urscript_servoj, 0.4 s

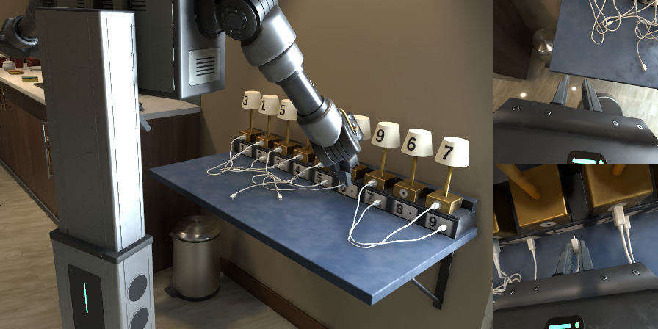R joints 27 26 -25 73 -37 -62 78, 618 -353 75, 42 -15 -89, -35 -94 0, 12. L joints 31 73 -66 130 -29 -41 89, 410 332 200, 53 -22 -82, -39 -92 0, 25. Torso joints 923. Base. Camera -753 -725 604, 83 45 -33, 49 -87 3
servoj([0.4690, 0.4547, -0.4427, 1.2822, -0.6512, -1.0906, 1.3644]) # right
rq_move(228) # right
servoj([0.5327, 1.2665, -1.1566, 2.2692, -0.5088, -0.7168, 1.5475]) # left
rq_move(197) # left
set_torso([0.923])
set_base([0.000, 0.000, 0.0000])

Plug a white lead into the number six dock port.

servoj([0.4931, 0.4489, -0.5482, 1.1425, -0.4966, -0.9670, 1.2878]) # right
rq_move(255) # right
servoj([0.5329, 1.2662, -1.1567, 2.2699, -0.5092, -0.7178, 1.5479]) # left
set_base([0.000, 0.000, 0.0004])
